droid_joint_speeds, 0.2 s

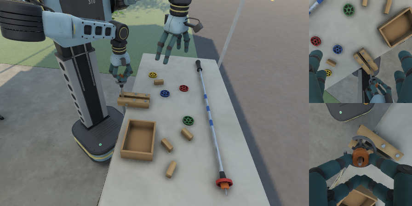R joints 103 18 -108 115 -85 72 -156, 344 -2 934, 0 0 -100, 33 94 0, 19, tips 18 -17 130, 19 18 130, -19 5 126, -19 -5 126. L joints 113 13 -102 58 -68 96 -46, 562 80 1117, 0 0 -100, 0 -100 0, 112, tips 19 66 131, 19 -66 131, -19 -66 131, -19 66 131. Torso joints 706. Base. Camera 880 -406 1399, -45 57 -69, 75 66 6

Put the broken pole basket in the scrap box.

[0.00, 0.00, 0.00, 0.00, 0.00, 0.00, 0.00, 0.95, 0.000, -0.055, 0.035, 0.000, 0.073, 0.055, 0.000, 0.072, 0.050, 0.000, -0.070, 0.052, 0.00, 0.00, 0.00, 0.00, 0.00, 0.00, 0.00, 0.00, 0.000, -0.015, 0.000, 0.000, 0.015, 0.000, 0.000, 0.015, 0.000, 0.000, -0.015, 0.000, 0.000, 0.000, 0.000, 0.00]
